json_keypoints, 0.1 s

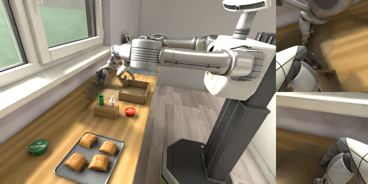R 803 3 23, -13 49 -86, 99 -3 -17, 22, tips 14 24 134, 16 78 136, 7 47 80, -11 44 71. L 621 -35 63, -38 -33 -87, -90 -7 42, 42, tips 12 -11 134, 16 -91 135, 6 -47 80, -10 -43 72. Base. Camera 400 825 468, 15 -86 -48, -98 -21 7
{"right": {"points": [819.2, -56.0, 126.9, 782.4, 3.3, 27.0, 824.2, 2.0, 19.8], "thumb": [14.2, 23.8, 133.8], "index": [16.2, 78.0, 135.6], "middle": [6.6, 46.9, 80.0], "ring": [-10.6, 43.5, 71.3]}, "left": {"points": [665.7, 4.7, 166.9, 592.5, -36.9, 76.0, 648.7, -32.4, 49.9], "thumb": [12.0, -10.7, 134.0], "index": [16.5, -91.0, 135.2], "middle": [6.4, -47.0, 80.4], "ring": [-10.3, -42.9, 71.5]}, "base": [0.0, 0.0, 0.000]}

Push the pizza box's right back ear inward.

{"right": {"points": [819.6, -56.1, 122.8, 780.5, 2.9, 23.3, 825.2, 1.5, 15.2], "thumb": [14.6, 23.9, 133.8], "index": [14.7, 84.7, 136.0], "middle": [6.5, 47.0, 79.5], "ring": [-10.6, 43.8, 71.7]}, "left": {"points": [643.4, 9.1, 166.9, 570.5, -33.7, 76.4, 626.3, -29.0, 50.3], "thumb": [11.9, -10.8, 134.0], "index": [16.4, -91.1, 135.2], "middle": [6.4, -47.0, 80.5], "ring": [-10.3, -42.9, 71.6]}, "base": [0.1, 0.0, 0.000]}
